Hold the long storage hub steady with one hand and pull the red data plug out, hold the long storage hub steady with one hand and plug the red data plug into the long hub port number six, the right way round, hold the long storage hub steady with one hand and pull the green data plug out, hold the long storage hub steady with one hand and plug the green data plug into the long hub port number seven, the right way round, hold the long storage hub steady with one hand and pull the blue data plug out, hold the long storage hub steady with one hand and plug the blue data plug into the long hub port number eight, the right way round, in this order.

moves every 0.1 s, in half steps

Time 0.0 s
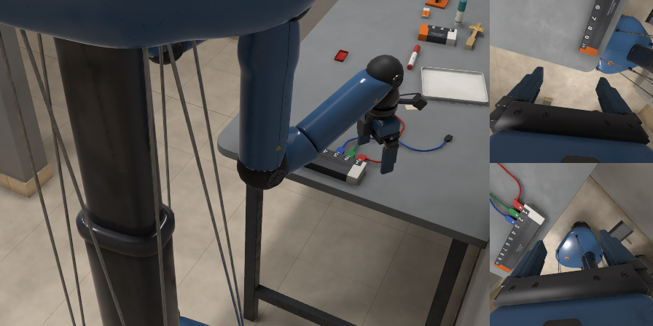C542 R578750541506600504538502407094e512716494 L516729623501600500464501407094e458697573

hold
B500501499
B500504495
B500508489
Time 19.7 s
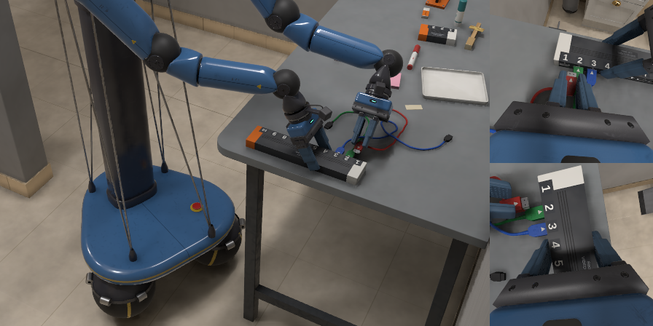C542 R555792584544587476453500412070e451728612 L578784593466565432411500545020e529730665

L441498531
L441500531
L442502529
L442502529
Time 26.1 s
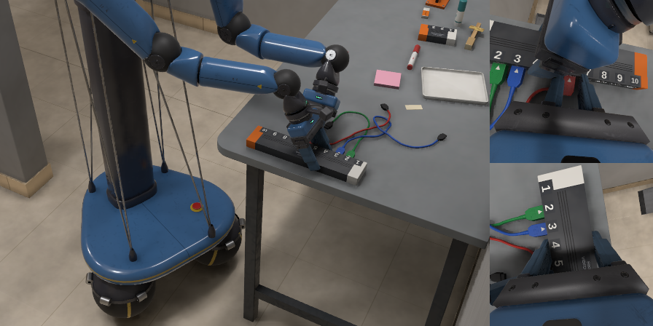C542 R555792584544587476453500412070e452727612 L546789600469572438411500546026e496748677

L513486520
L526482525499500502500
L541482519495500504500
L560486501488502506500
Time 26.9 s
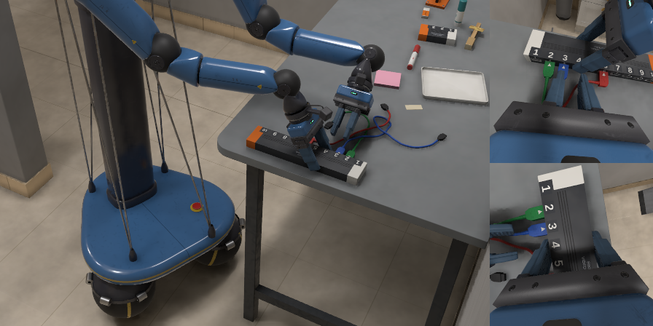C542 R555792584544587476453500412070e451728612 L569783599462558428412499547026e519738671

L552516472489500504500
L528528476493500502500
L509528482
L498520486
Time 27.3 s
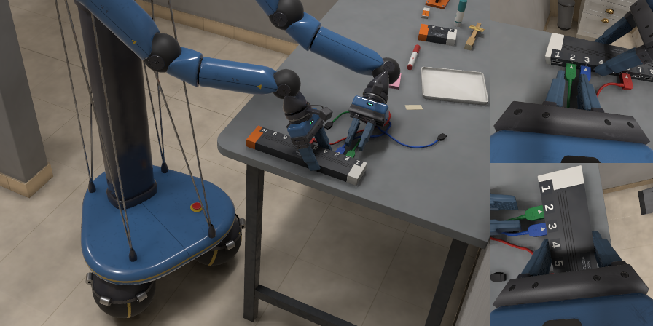C542 R555792584544587476453500412070e451728612 L577788593460552425412500547026e532728666

L498510493
hold
hold
L501500498500500500474
L501500498
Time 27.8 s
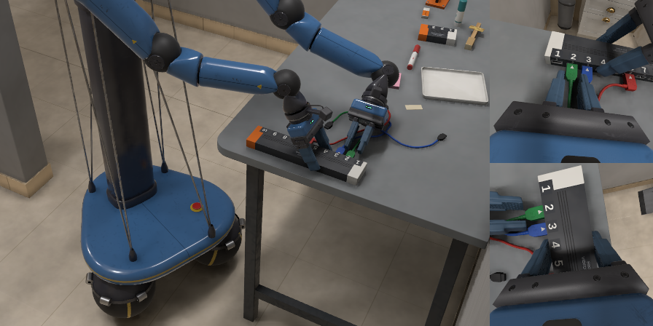C542 R555792584544587476453500412070e451728612 L576789593460553425412500547026e532727665

hold
hold
hold
hold
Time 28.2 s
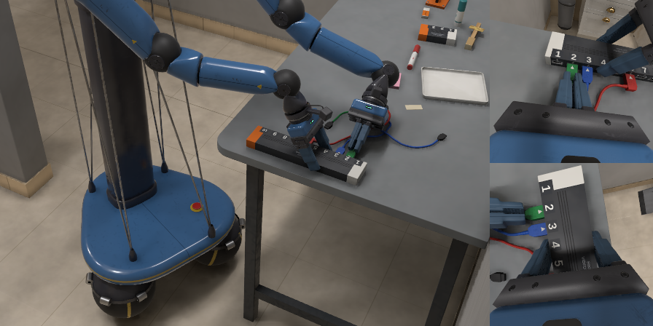C542 R555792584544587476453500412070e451728612 L576789592460553425412500547006e532727665

hold
hold
R496510499500500500500 L503500502
R496510499499502502500 L504500505
R495510496 L505500509
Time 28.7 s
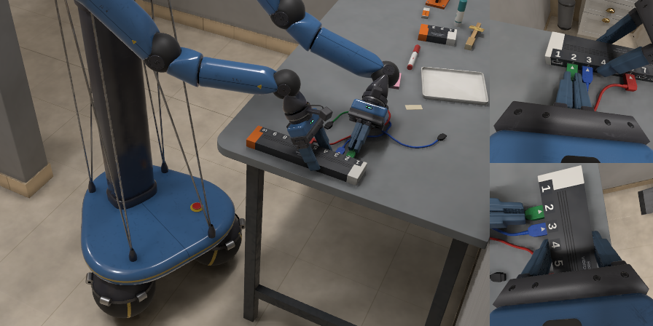C542 R555792584544587476453500412070e451728612 L576789592460552425412500547006e532727665

R494510495499504502500 L509500515
R495510496 L511500519
R495510496500502500500 L514500521
R496510499 L514500521
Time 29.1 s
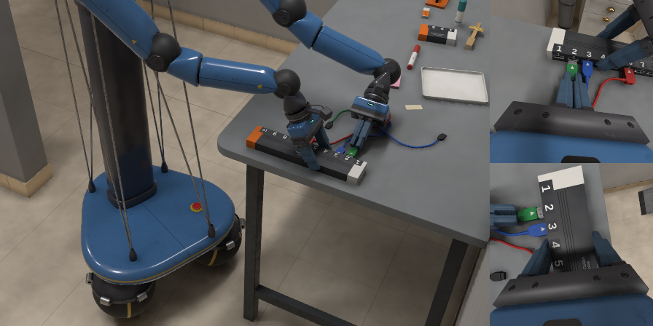C542 R555792584544587476453500412070e451728612 L579789596460553425412500547006e533727667

R497510500 L512500517
R497510500500500500500 L505500509
hold
hold
hold
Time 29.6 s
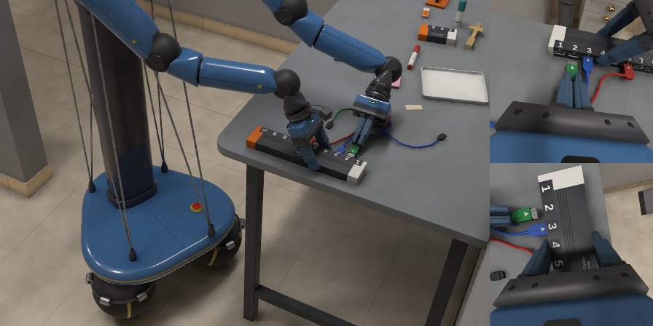C542 R555792584544587476453500412070e451728612 L580789598460553425412500547006e534726668

hold
hold
L501500498
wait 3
L498486506500502500500
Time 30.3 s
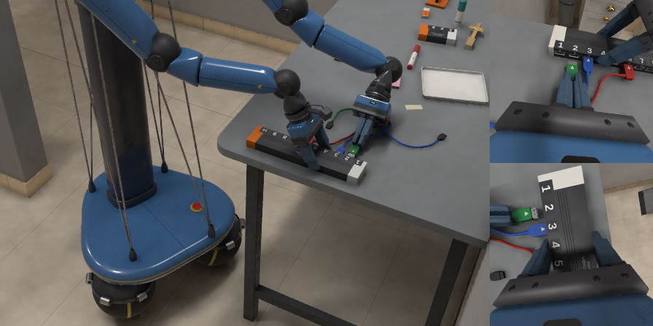C542 R555792584544587476453500412070e451728612 L580789598460553425412500547006e535726667

L491474515
L473480522
L451492528
L441500531
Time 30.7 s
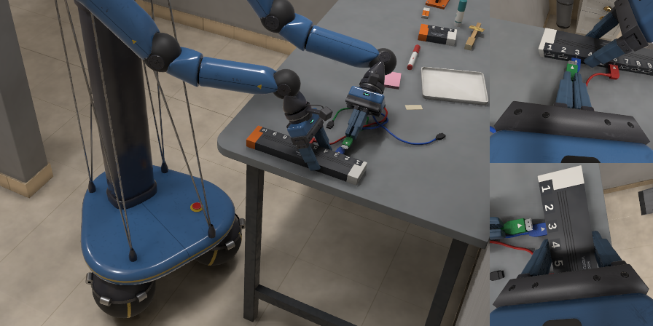C542 R555792584544587476453500412070e451728612 L573785603460553426412500548006e524735672

L440502529
L441500528
L442500529
L441502531
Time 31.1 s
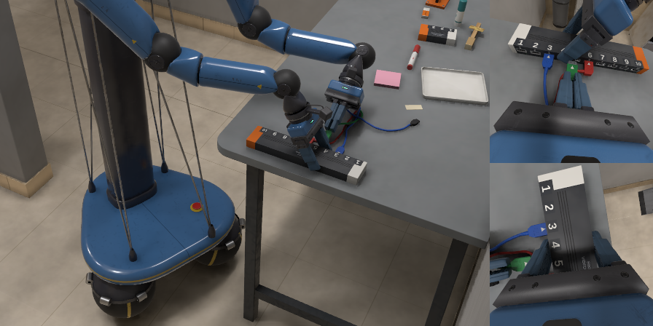C542 R555792584544587476453500412070e452728612 L560785609460553425412500548006e509744678

L442502529
L446506521
L451510515
L464516500
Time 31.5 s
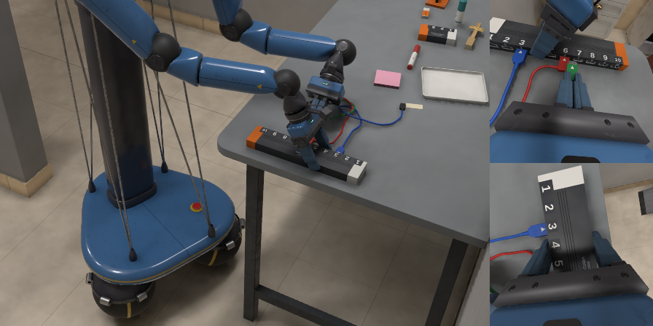C542 R555792584544586476453500412070e451728612 L548786615460553425412500548006e496748683

L481520488
L493516490
hold
hold
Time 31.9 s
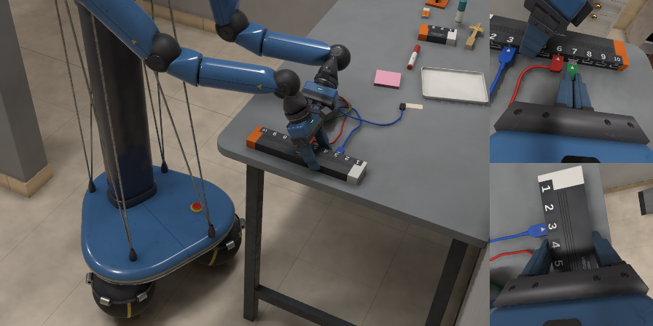C542 R555792584544586476453500412070e451728612 L545789613459553425412500548006e494749683

hold
hold
R497512500 L498500496
R497514500 L496500492
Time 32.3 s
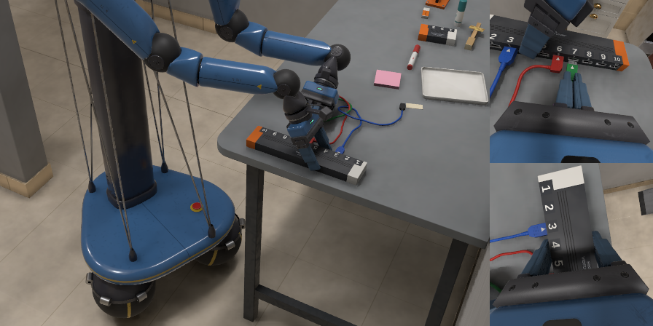C542 R555792584544586476453500412070e451728612 L545789613459553425412500548006e494749683

L496500492
L499500494501500498500
L501502496500500497500
L500504497498500496500
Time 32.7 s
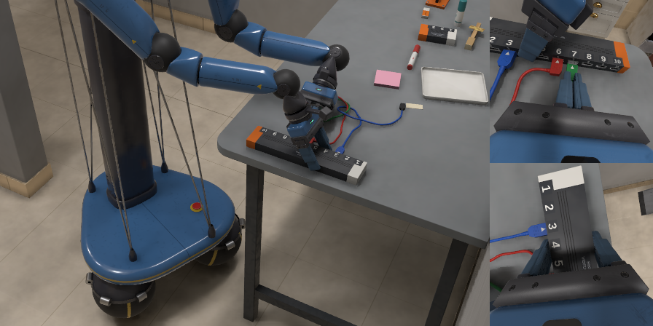C542 R555792584544586476453500412070e451728612 L544789612460554426412501548006e493749683

L498502496500500503500
R497516500502502501500 L498498496505500509500
L499498494504500505500
L499500494498500499500
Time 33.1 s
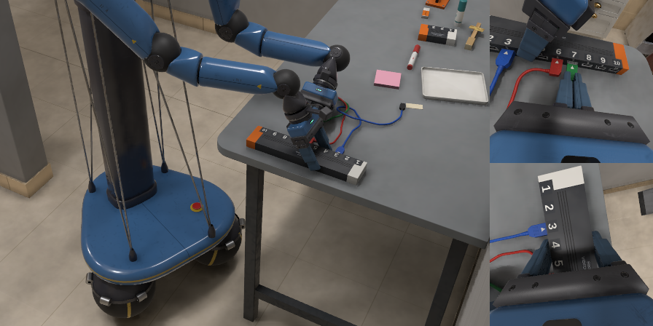C542 R555792584544586476453500412070e451728612 L544789611459554426412498548006e494749683

L500502497497500498500
hold
hold
R498516503 L499500494499500502500
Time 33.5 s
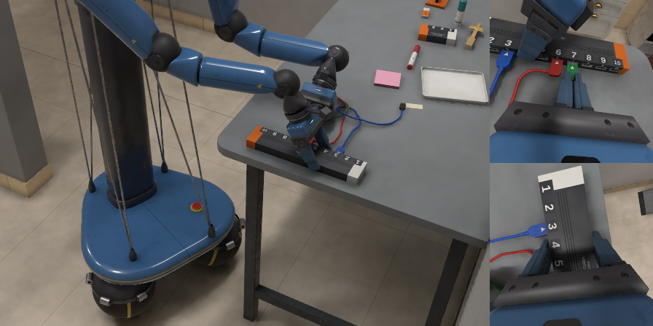C542 R555792584544586476453500412070e451728612 L544789611460553426412500548006e493749683

R499516504503502500500 L497500490
R501516506503504500500 L496500489496500502500
R501516508 L494500485
R503516510506506499500 L492500484
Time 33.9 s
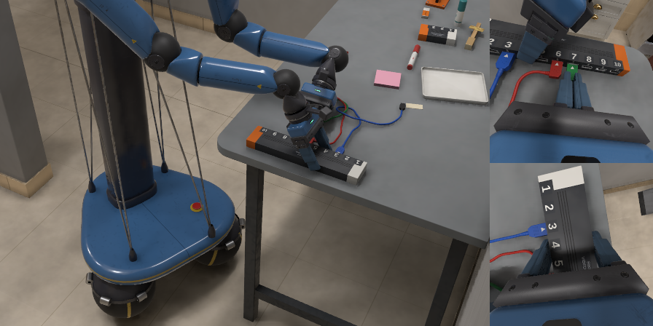C542 R555792584544586476453500412070e452728612 L544789611460553425412500547006e493749683

R503516512 L491500483496500502500
L494502485
L495504486
R501516508504504501500 L497504490
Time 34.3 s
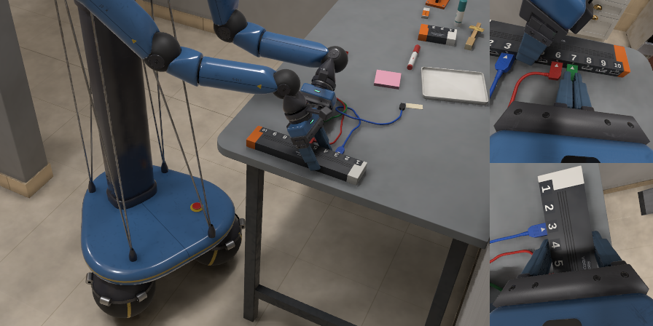C542 R555792584544586476453500412070e452727612 L543789610460552425412500547006e493749683

R498516503503502500500 L498502496499500502500
R497516500502500501500 L501502498502500501500
R496514499 L502502501
hold
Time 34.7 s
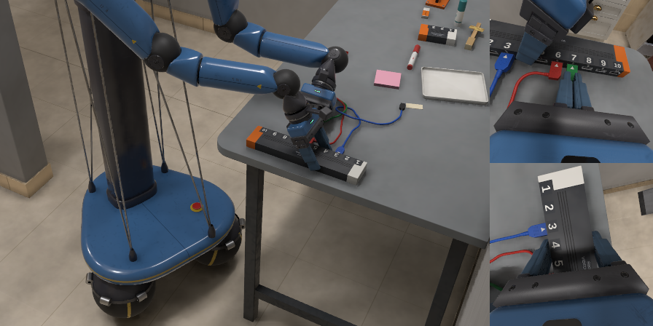C542 R555792584545586476453500412070e451728612 L543789610460552425412500547006e493749683

R497512500 L501502498501500498500
hold
R497510500
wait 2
L500500500500500500512
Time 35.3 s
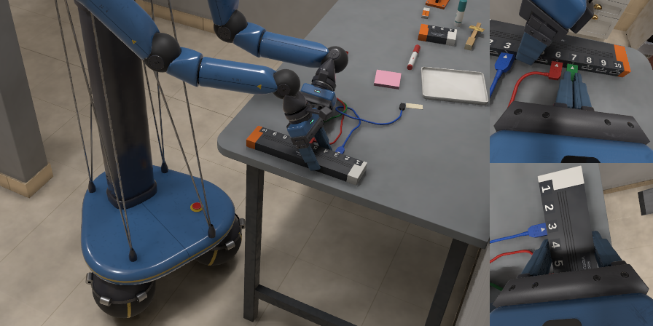C542 R555792584544586476453500412070e451728612 L543789610460553425412500547006e493749683

hold
hold
hold
hold
hold
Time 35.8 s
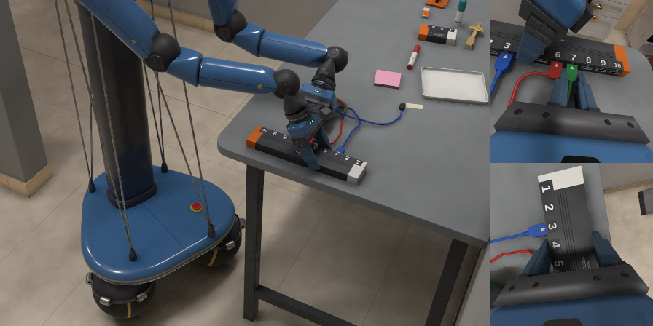C542 R555792584544586476453500412070e451728612 L543789610460553425412500547018e493749683

L505494504
L510482513
L525474510
L545476494
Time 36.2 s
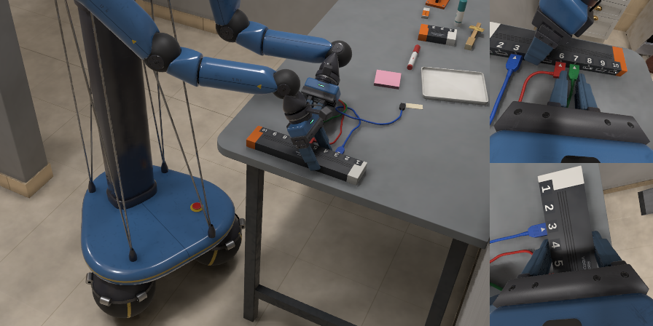C542 R555792584544586476453500412070e451728612 L547785612460553425412500547018e495749683

L561484476
L572494462
L577498456
L575498454
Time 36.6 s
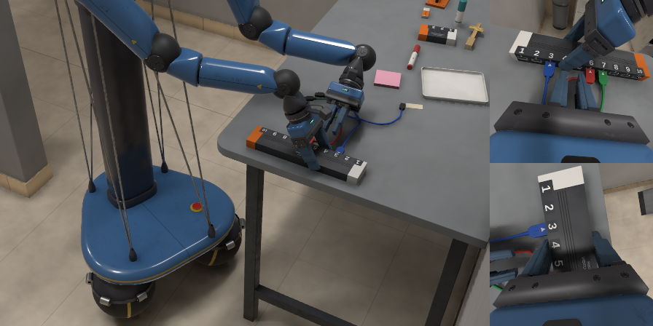C542 R555792584545586476453500412070e451728612 L563783603459552425412500548018e511743676

L560508461501498498500
L538522471
L517528478
L502524484
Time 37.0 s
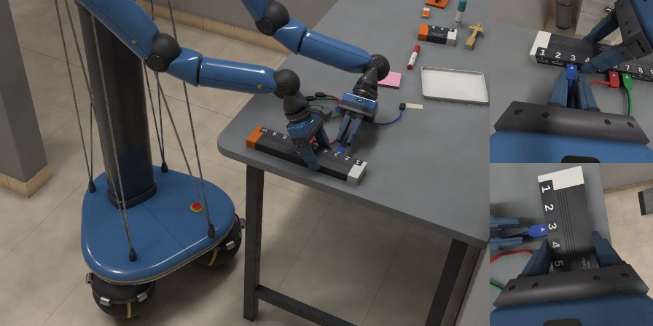C542 R555792584545586476453500412070e451728612 L570788597460553425412500547018e522736670

L497518490
hold
hold
hold
L500500500502500501482
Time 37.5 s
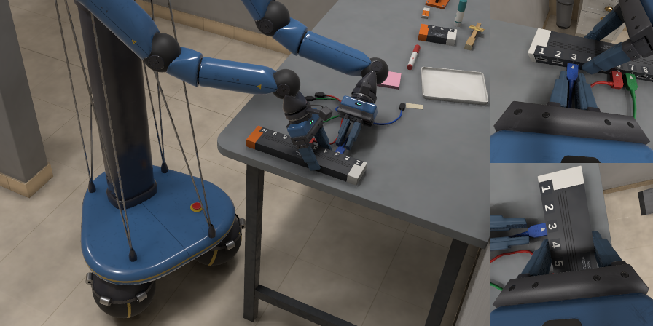C542 R555792584544586476453500412070e451728612 L570789596460553425412500547018e523735670

hold
L501500498500500500500
hold
hold
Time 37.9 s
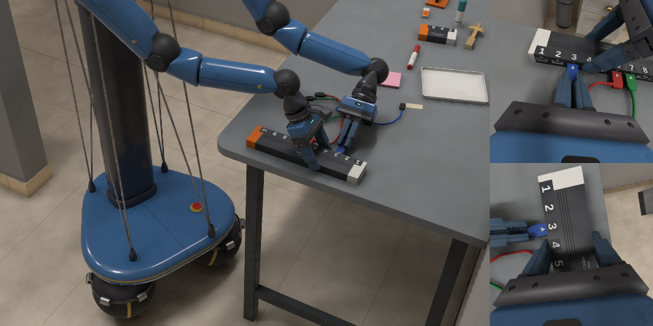C542 R555792584544586476453500412070e451728612 L570789596460553425412500547007e523735670

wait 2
R496510499 L503500502
R495510496500502503500 L504500505
R494510495 L505500509
L509500515
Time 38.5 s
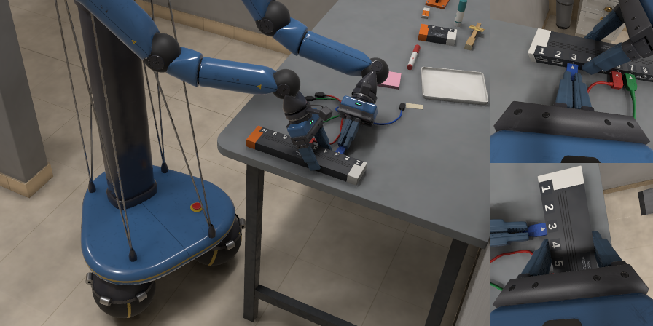C542 R555792584544586476453500412070e451728612 L570789596460553425412500547006e523735670

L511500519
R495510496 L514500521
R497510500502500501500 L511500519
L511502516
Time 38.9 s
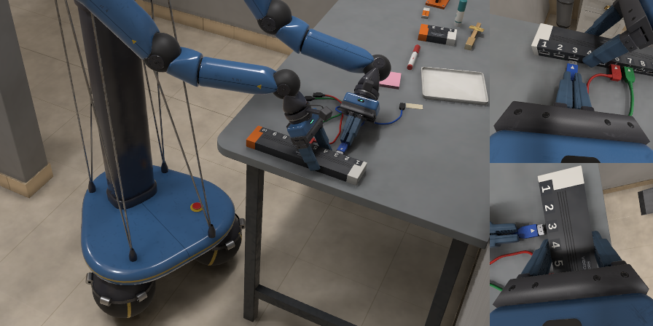C542 R555792584544586476453500412070e451728612 L572789600460553425412500547006e524735671

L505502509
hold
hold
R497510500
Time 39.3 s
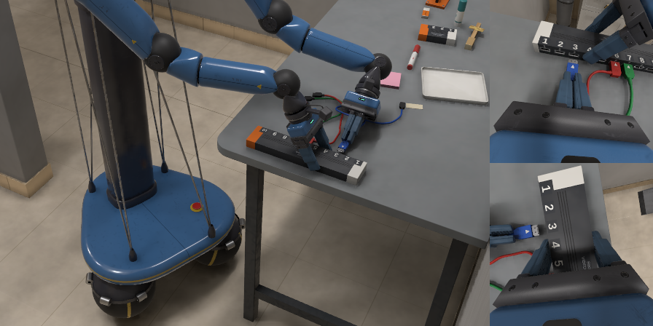C542 R555792584544586476453500412070e451728612 L573789602460553425412500547006e524735672

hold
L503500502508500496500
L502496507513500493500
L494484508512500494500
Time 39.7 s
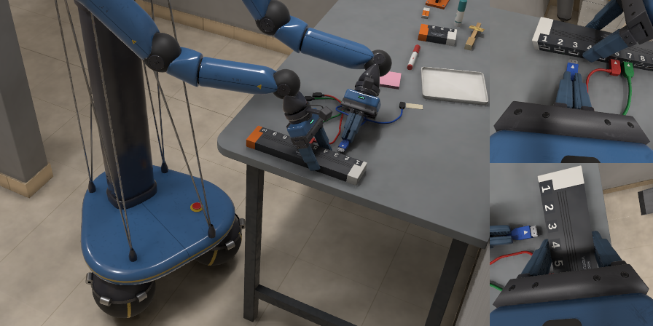C542 R555792584544586476453500412070e451728612 L573788603462559429412500547006e523736672

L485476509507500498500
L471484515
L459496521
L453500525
